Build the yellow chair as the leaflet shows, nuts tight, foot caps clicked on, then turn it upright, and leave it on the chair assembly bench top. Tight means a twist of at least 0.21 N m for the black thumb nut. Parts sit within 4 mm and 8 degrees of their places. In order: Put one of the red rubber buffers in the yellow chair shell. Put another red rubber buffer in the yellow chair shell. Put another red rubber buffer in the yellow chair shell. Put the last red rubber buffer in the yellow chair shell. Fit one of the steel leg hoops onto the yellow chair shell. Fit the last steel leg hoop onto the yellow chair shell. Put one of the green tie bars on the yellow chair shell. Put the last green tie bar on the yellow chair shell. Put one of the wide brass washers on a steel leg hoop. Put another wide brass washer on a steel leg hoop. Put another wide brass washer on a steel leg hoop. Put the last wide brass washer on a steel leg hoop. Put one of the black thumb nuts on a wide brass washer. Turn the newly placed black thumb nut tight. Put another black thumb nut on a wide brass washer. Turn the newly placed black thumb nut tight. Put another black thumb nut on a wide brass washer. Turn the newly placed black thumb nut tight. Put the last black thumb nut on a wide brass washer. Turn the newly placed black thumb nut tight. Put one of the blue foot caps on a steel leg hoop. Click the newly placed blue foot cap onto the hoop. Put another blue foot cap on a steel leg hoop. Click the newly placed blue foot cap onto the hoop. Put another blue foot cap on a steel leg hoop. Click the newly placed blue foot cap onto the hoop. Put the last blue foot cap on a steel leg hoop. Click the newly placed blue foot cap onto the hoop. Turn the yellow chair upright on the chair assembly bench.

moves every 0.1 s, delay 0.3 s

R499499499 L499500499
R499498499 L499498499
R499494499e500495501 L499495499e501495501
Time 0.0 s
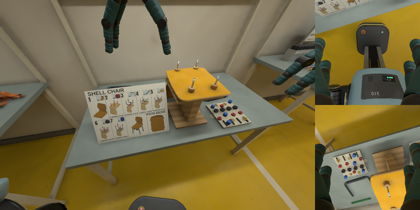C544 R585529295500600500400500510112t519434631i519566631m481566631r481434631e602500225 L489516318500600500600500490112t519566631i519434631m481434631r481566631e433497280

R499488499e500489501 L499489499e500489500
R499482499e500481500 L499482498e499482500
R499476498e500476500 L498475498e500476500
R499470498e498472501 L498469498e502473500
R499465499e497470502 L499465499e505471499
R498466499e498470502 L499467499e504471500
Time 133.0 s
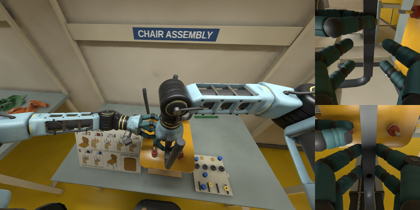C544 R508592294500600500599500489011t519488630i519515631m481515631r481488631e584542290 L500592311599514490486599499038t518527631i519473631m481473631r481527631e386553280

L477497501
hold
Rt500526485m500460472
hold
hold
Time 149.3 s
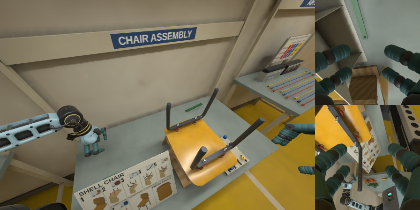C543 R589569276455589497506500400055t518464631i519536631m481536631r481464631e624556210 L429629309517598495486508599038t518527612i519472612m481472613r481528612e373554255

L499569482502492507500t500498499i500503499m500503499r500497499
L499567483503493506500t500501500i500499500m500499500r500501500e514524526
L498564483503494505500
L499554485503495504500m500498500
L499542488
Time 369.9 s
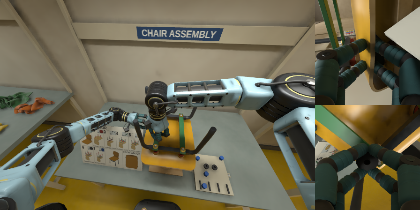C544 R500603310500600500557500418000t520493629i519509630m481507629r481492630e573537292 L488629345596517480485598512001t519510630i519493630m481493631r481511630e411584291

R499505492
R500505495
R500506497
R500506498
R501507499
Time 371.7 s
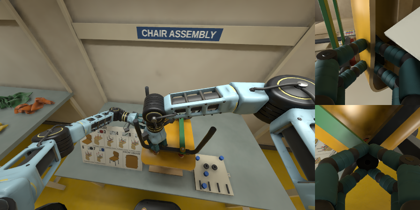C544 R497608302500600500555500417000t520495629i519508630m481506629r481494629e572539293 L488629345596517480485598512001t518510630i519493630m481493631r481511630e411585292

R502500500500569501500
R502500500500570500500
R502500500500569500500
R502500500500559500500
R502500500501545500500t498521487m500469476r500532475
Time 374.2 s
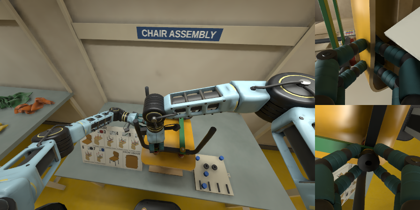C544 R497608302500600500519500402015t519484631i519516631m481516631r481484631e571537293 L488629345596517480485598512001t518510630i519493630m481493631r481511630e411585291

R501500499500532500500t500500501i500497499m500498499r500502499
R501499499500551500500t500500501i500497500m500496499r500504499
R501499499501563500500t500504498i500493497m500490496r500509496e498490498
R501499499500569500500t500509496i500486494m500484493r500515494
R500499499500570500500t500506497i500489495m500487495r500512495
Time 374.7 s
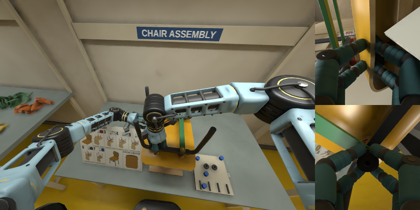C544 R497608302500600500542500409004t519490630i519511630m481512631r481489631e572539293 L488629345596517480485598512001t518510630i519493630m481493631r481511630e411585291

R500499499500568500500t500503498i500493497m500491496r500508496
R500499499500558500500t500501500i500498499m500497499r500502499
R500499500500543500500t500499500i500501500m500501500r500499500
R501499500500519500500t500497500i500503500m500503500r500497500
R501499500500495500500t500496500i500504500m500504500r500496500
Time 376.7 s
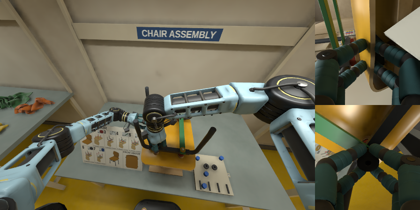C544 R497609302500600500541500409000t519492630i519509630m481511631r481491630e572539293 L488629345596517480485598512001t518510630i519493630m481493631r481511630e411585291

R501499499501568500500t500501500i500496499m500495498r500504499
R501499499500558500500t499499500i500499499m500497499r500501499
R501499499500544500500t499495501i500503500m500502500r500496500
R501499499500527500500t499492501i500506500m500505500r500493500
Rt500492501i500507501m500505500r500493501
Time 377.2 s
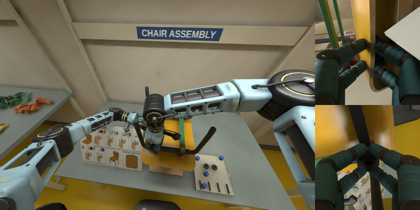C544 R497608302500600500455500411001t519492630i519509630m481511631r481491630e571535292 L488629345596517480485598512001t518510630i519493630m481493631r481511630e411584291

R500499499t500494501i500507501m500505500r500494501
Rt500498500i500506501r500497500
Rm500501500r500499500
Rt500501500
Ri500499500m500499500
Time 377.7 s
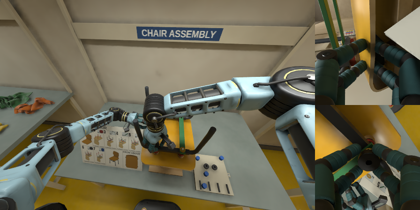C544 R497608302500600500424500435016t518483631i519515631m481516631r481484631e571533292 L488629345596517480485598512001t518510630i519493630m481493631r481511630e411584291

Ri500498500
R502500498
R502500497
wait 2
Lt501474483i499531480m499533477r499459462
hold
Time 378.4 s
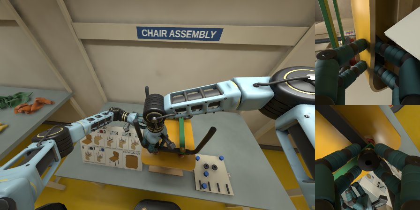C544 R497608302500600500424500435017t518484631i519517631m481517631r481483631e571534292 L488629345596517480485598512001t518510630i519493630m481493631r481511630e411584291

hold
R501499499500492500500 Li499531480m499534476r499459462
R501499499500481500500
R500500499500463500500
R500500499500447500500
R500500498500437500500
R501499498500432500500
R501499498500431500500
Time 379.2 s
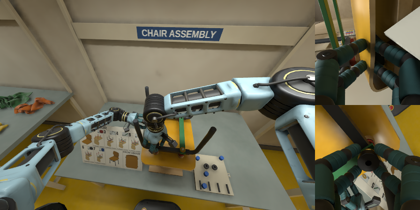C544 R498608302500600500436500423017t518484631i519517631m481517631r481483631e571534292 L488629345596517480485598512001t519510630i519493630m481493631r481511630e411584291

R501500498500432500500t500506500i500495500m500495500r500505500
R500500499500442500500
R500500499500457501500i500495500m500495500r500505500
R501500499500482501500t500503498i500496498m500496498r500504498e499500500
R501499499501506500500t500507496i500488494m500489495r500512494
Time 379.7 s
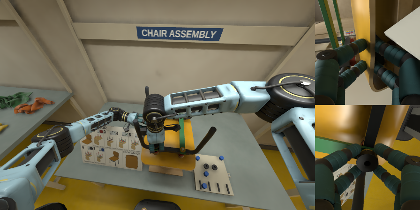C544 R497608302500600500510499401016t518484631i519517631m481516631r481483631e572538293 L488629345596517480485598512001t519510630i519493630m481493631r481511630e411584291

R501499498501532500500t500510495i500483492m500484492r500517492
R501499498500551500500t500507497i500487494m500487494r500514494
R501498499500563500500t500509496i500486494m500485493r500515493
R501498499500568500500t500510496i500484493m500483492r500517492
R501498499500569500500t500510495i500484492m500482491r500518491
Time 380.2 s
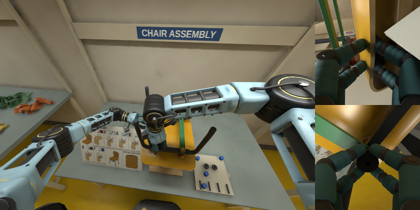C544 R497609302500600500541500409003t519491630i519510630m481511630r481489630e572538293 L488629345596517480485598512001t519510630i519493630m481493631r481511630e411584291

R501498499500568500500t500507497i500488494m500486494r500514494
R501498499500558500500t500502499i500496498m500495498r500504498
R500498499500543500500t500498500i500501500m500501500r500499500
R500499499500518500500t500496500i500503500m500503500r500497500
R501499499500494500500r500497500
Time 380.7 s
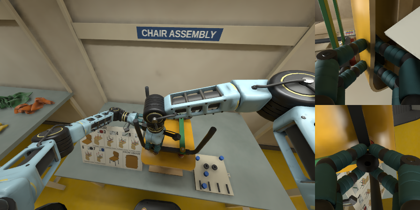C544 R497609302500600500455500410001t519492629i519509630m481511630r481489630e571536292 L488629345596517480485598512001t519510630i519493630m481493631r481511630e411584291

R501499499500469500500
R501499499500449500500r500499500
R501500499501437500500r500501500e501505501
R501500498501432500500i500499499r500501500
R501500498500431500500
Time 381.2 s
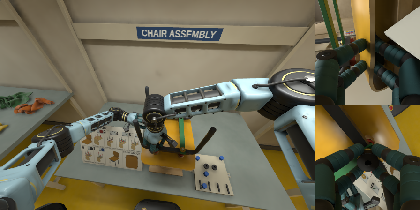C544 R497608302500600500432500427009t519488630i519513630m481514630r481486630e571535292 L488629345596517480485598512001t519510630i519493630m481493631r481511630e411584291

R501500498500432500500t499501502i500497501m500498501r500503501
R501500498500442500500i500498501m500498501
R501500499500457500500t499497501i500498501m500498501
R501500499500482500500t500504498i500494497m500494497r500506497
R501500499500506500500t500514493i500481490m500481490r500519490
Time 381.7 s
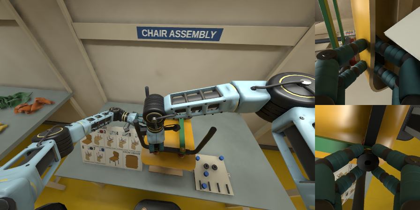C544 R497608302500600500510500401010t519488630i519514630m481513630r481486630e572537293 L488629345596517480485598512001t519510630i519493630m481493631r481511630e411584291

R501500499500532500500t500519490i500474484m500473484r500526484
R501499499501551500500t500515492i500477487m500476486r500523486
R501499499501563500500t499511495i500480489m500479489r500520489
R501498499501568500500i500482490m500481490r500519490
R501498499500570500500t499509496i500482491m500482490r500518490e498490498
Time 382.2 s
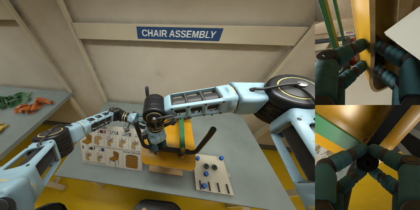C544 R497609302500600500541499409000t519493628i519508628m481508629r481493629e572538293 L488629345596517480485598512001t519510630i519493630m481493631r481511630e411584291

R501498499500569500500i500483491m500482491r500518491
R501498499500559500500t499504498i500489494m500488494r500512494
R501498499500544500500t499496501i500500499m500500499r500500499
R501499499500519500500t499490503i500508502m500508502r500492502
R501499499500494500500t499490503i500509503m500509502r500491502
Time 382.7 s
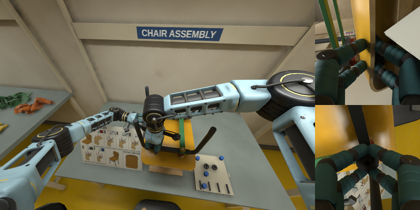C544 R497609302500600500456500410000t519494628i519507629m481507629r481493629e571535292 L488629345596517480485598512001t519510630i519493630m481493631r481511630e411584291

R501499499500468500500t499491502i500510502m500508502r500490502
R501499498500449500500i500508502m500508502
R501500498500437500500t500499500i500504501m500505501r500498500
R501500498500432500500t500501500i500499500m500501500r500501500
R501500499500431500500m500498500
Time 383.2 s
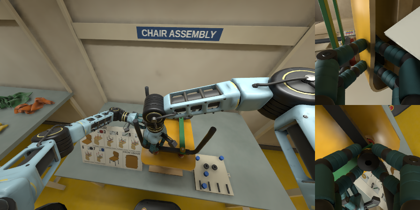C544 R497608302500600500436500423015t518483631i519515631m481515631r481485631e571534292 L488629345596517480485598512001t519510630i519493630m481493631r481511630e411584291

R501500499500432500500t500505500i500494500m500494500r500505500
R501499499500442501500t500505500i500494500
R500499498500457501500t500505500i500494500m500494500r500505500
R501500498500482500500t500503499i500495498m500495498r500504499
R501500498501506500500t500507497i500488495m500488495r500512495
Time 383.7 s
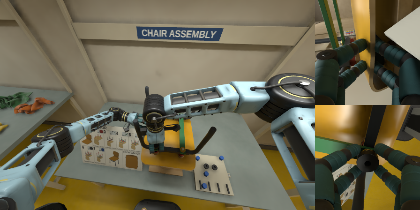C544 R497608302501600500519500402016t518484631i519516631m481517631r481484631e572538293 L488629345596517480485598512001t519510630i519493630m481493631r481511630e411584291

R501500499501532500500t500508496i500485493m500486493r500515493e498494499
R501499499500551500500t500508496i500486493m500486493r500516493
R501499499500563500500t500508496i500486493m500485493r500516492
R501498499500568500500t500509496i500484492m500483492r500518491
R501498499500570500500t500510496i500482491m500481491r500520490
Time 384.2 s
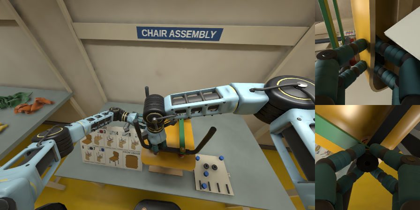C544 R497609302500600500546500411004t518490630i519510631m481511630r481488631e572539293 L488629345596517480485598512001t519510630i519493630m481493631r481511630e411584291

R501498499500568500500t500507497i500486493m500485493r500516493
R501498499500558500500t500502499i500496498m500495498r500505498
R501498499500544500500t500498500i500502500m500502500r500498500
R501498499500527500500t500496500i500504500m500503500r500497500
hold
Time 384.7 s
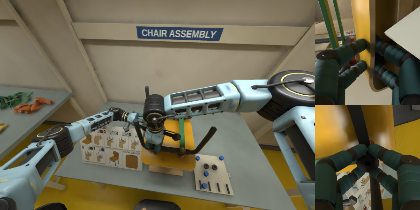C544 R497609302500600500464500407000t519492629i519508630m481510630r481489630e571535292 L488629345596517480485598512001t519510630i519493630m481493631r481511630e411584291

hold
hold
hold
hold
R500500499500491500500i500499500
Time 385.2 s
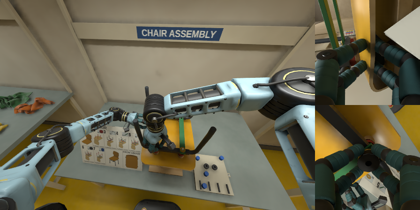C544 R497608302500600500424500435008t519488629i519513630m481514630r481486630e571534292 L488629345596517480485598512001t519510630i519493630m481493631r481511630e411584291

R500500499500481500500m500499499
R500500498500463500500
R501500498500448500500
R501500499501437500500e502505501
R501499499500432500500m500501500
R501499498500430500500
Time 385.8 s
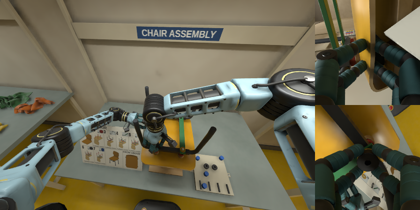C544 R497608302500600499436500423010t519488629i519514630m481513630r481486630e571535292 L488629345596517480485598512001t519510630i519493630m481493631r481511630e411584291

R501499498500432500500t500500502i500497501m500499502r500503501
R501500498500442500500
R501500499500457501500t500502502m500498502r500503501
R501500499500482501500t500504499i500491497m500493498r500508497
R501500499500506500500t500515493i500476488m500478489r500523488
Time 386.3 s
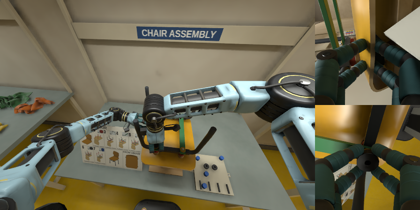C544 R497608302500600500510499401009t519488629i519513630m481513629r481486630e571537293 L488629345596517480485598512001t519510630i519493630m481493631r481511630e411584291

R501500499501532500500t500518490i500472484m500473484r500527484
R501500499501551500500t499511495i500481490m500481490r500519490 Lt499474483i501531480m501534476r501459462
R501499499501563500500t499505498i500488494m500488494r500513494
R501499499500569500500t499503499i500491495m500491496r500510496e497492499
R501499500500571500500t499502500i500493497m500493497r500508497
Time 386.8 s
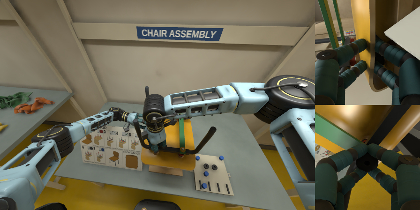C544 R497609302500600499542499409000t520494628i519506630m481507630r481493629e572539293 L488629345596517480485598512001t519510630i519493630m481493631r481511630e411584291

R501499500500569500500t499501500i500494498m500494498r500507498
R501499499500558500500t499499500i500497498m500497498r500503498
R501499499500543500500t499494501i500504500m500503500r500497500
R501500499500519500500t499491502i500508501m500507501r500492501
R501499499500495500500t499491502i500509501m500508501r500492501
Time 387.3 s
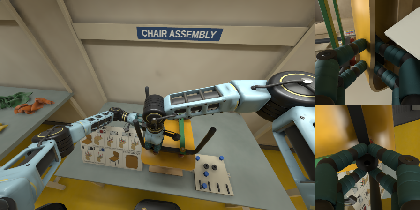C544 R497609302500600500464500407000t519493630i519508630m481508630r481492630e571536292 L488629345596517480485598512001t518510630i519493630m481493631r481511630e411585291

R501499499500469500500t500493501i500508501m500508501r500492501
R501499498500449500500t500498500i500506501m500506501r500496501
R501500499500437500500i500502500m500502500r500499500
R501500498500432500500t500501500i500499500m500499500
R501500499500431500500e501506501
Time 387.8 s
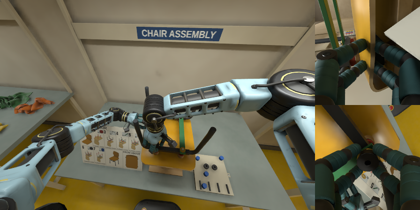C544 R497609302500600500436500423017t518483631i519516631m481516631r481484631e571535292 L488629345596517480485598512001t518510630i519493630m481493631r481511630e411585291

R501500499500432500500t500506500i500494500m500495500r500505500
R500500499500442500500m500495500
R500500498500457501500t500505500i500495500m500495500r500505500
R500499498500482501500t500503499i500495499m500496499r500504499
R501499498500506500500t500506497i500489495m500491496r500509496
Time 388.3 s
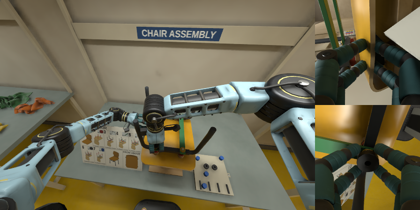C544 R497609302500600500520500402015t519484631i519516631m481516631r481484631e571538293 L488629345596517480485598512001t518510630i519493630m481493631r481511630e411585291

R501499499501532500500t500508496i500486494m500489495r500513494
R501499499501551500500t500506497i500489495r500511495
R501499499501563500500t500506497i500488495m500489495r500512495
R501499499500568500500t500507497i500486494m500487494r500513494
R501499499500570500500t500508497i500485493m500486494r500514494e498490498
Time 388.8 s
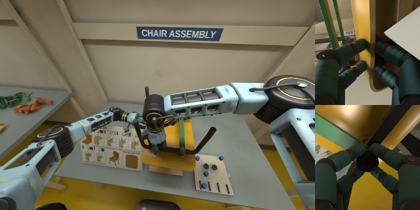C544 R497609302500600500542500409004t519490630i519511631m481511630r481489630e572539293 L488629345596517480485598512001t518510630i519493630m481493631r481511630e411584291

R501498499500568500500t500506497i500489495m500489495r500511495
R501498499500558500500t500502500i500496499m500497499r500504499
R501498499500543500500t500498500i500501500m500502500r500499500
R501499499500518500500t500497500i500503500m500503500r500497500
R500499499500494500500t500497500i500503500m500503500r500497500
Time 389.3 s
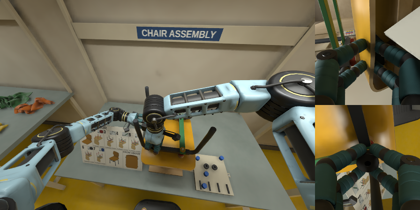C544 R497609302500600500464500407003t519491630i519511631m481510630r481489630e571536292 L488629345596517480485598512001t518510630i519493630m481493631r481511630e411584291

R500499498500468500500t500498500r500497500
R500500498500449500500r500499500
R501500498500437500500m500499500
R501500499500432500500i500500499m500499500
R501500499500431501500
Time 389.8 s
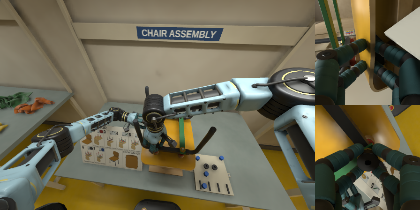C544 R497608302500600500436500423011t519487630i519515631m481515630r481486631e571535292 L488629345596517480485598512001t518510630i519493630m481493631r481511630e411584291

R501500499500432500500t499498501i500496500m500502501r500504501
R501499498500443500500
R501499498500457500500i500501500m500500501r500499500
R501499498500482500500t500511496i500485493m500483493r500515493
R501500499500506500500t500521490i500472484m500469483r500529483
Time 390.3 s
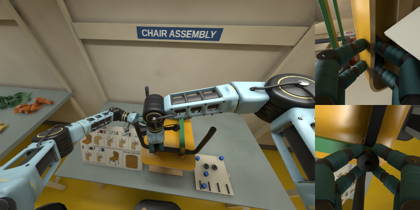C544 R497609302500600500520500402012t519486630i519515631m481514631r481486631e572538293 L488629345596517480485598512001t518510630i519493630m481493631r481511630e411584291

R501499499501532500500t500524487i500468479m500465477r500533478e499494499
R501499499501551500500t500518491i500473483m500472482r500528482
R501498499501563500500t500511495i500480489m500479488r500521488
R501498499500568500500
R501498499500570500500t499508496i500483491m500482490r500518490
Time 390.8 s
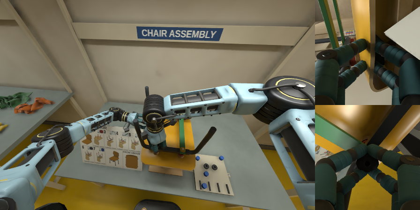C544 R497609302500600499546499411000t519493628i519507628m481507629r481493629e572539293 L488629345596517480485598512001t518510630i519493630m481493631r481511630e411584291

R501498499500568500500t499507497i500485492m500483492r500517491
R501498499500558500500t499503499i500490495m500489495r500511495
R501498499500544500500t499495502i500501500m500500499r500500499
R501499499500527500500t499490502i500509502m500508501r500492501
R501499499t499490502i500510502m500509501r500491501
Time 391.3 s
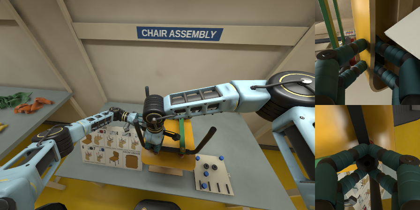C544 R497609302500600500455500410000t520495628i519507629m481507629r481493629e571536292 L488629345596517480485598512001t518510630i519493630m481493631r481511630e411584291

Rt499490502i500510502m500509502r500490502
Rt499496501i500508502m500507502r500494501
Rt500499500i500504501m500503501r500498500
Rt500501500i500499500m500500501r500501500
R501500499500496500500m500499500
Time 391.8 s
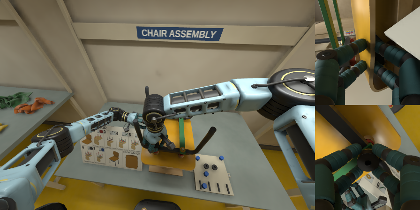C544 R497609302500600500424500435015t519484631i519515631m481515630r481484631e571535292 L488629345596517480485598512001t518510630i519493630m481493631r481511630e411584291

R501499499500487500500t500501500
R501499499500472500500m500499499
R501499498500455500500
R501500498500442501500
R501500498500434501500e502506501
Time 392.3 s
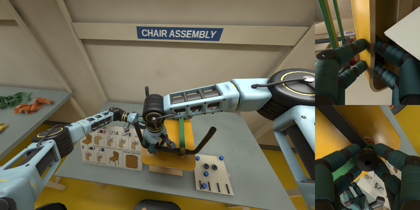C544 R497609302500600500427500432018t518483631i519517631m481518632r481483631e571535292 L488629345596517480485598512001t518510630i519493630m481493631r481511630e411584291

R501500498500431501500
R501499499501430500500
R500499499501437500500t500505500i500495500m500496500r500505500
R500499499501449500500
Rt500505500i500495500m500496500r500505500
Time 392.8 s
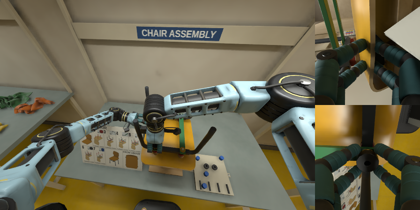C544 R497609302500600499501499400017t518483631i519517631m481517631r481483631e572537293 L488629345596517480485598512001t518510630i519493630m481493631r481511630e411584291

R501500498500493500500t500501500i500499499m500500501r500501500
R501500498500519500500t500504498i500491497m500494498r500507497
R501500498500542500500t500509496i500484493m500486494r500515493
R501500499500558500500t500511495i500480491m500482492r500519491
R501499499500566500500i500483492m500485493r500517492
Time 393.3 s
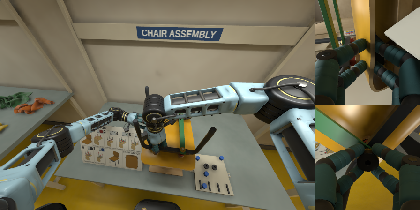C544 R497609302500600500549500413009t518488631i519514631m481513631r481487631e572539293 L488629345596517480485598512001t518510630i519493630m481493631r481511630e411584291

R501499499500569500500t500510496i500483492r500518492e499490498
R501499499500570500500r500516493
R501499499500564500500t500504498i500492497m500493497r500508497
R501499498500552500500t500499500i500499500m500499500r500499500
Rt500497500i500502500m500502500r500497500
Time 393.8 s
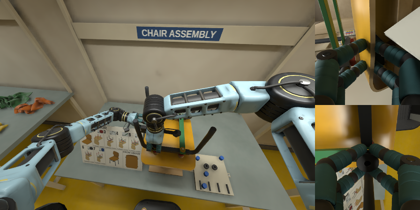C544 R497609302500600500482500402002t519492629i519510630m481509630r481490630e571537293 L488629345596517480485598512001t518510630i519493630m481493631r481511630e411584291

R501499499500507500500t500496500i500503500m500504500r500496500
R501499499500481500500
R501499499500458500500
R500499499500442500500
R500500499500434500500i500500499r500501500
